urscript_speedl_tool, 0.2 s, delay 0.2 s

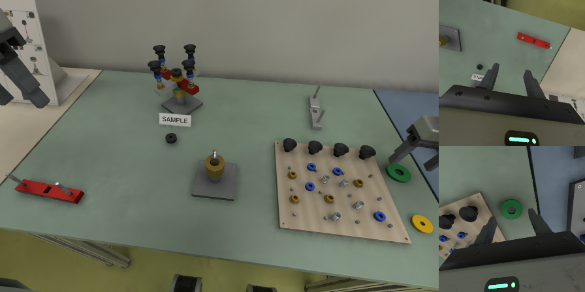R 457 396 270, 0 100 0, 98 0 -22, 68. L -306 194 253, 1 100 0, -99 1 12, 53. Base. Camera 1248, 0 78 63, 100 0 0

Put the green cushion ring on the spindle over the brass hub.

speedl(in_tool([-0.001, -0.005, 0.045, 0.00, 0.00, 0.00]), a=5) # right
rq_move(98) # right
speedl(in_tool([0.000, 0.000, 0.000, 0.00, 0.00, 0.00]), a=5) # left
rq_move(131) # left
set_base([0.000, 0.000, 0.00])
